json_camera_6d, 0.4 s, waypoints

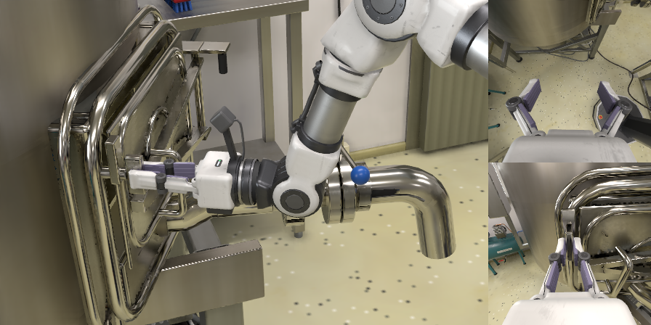R -140 17 1091, -98 -6 20, 20 -51 84, 12. L -234 270 539, -17 18 97, 97 -11 19, 96. Camera 1687, -5 -86 -51
{"right": {"position": [-0.140, 0.017, 1.091], "rotation": [-0.054, -0.861, -0.506, 0.203, -0.506, 0.838], "gripper": 0.012}, "left": {"position": [-0.234, 0.270, 0.539], "rotation": [-0.146, -0.977, 0.155, 0.974, -0.115, 0.194], "gripper": 0.096}}

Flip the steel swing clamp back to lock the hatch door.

{"right": {"position": [-0.140, 0.017, 1.090], "rotation": [0.084, -0.990, 0.116, 0.191, 0.131, 0.973], "gripper": 0.001}, "left": {"position": [-0.234, 0.269, 0.540], "rotation": [-0.145, -0.977, 0.155, 0.974, -0.114, 0.195], "gripper": 0.096}}
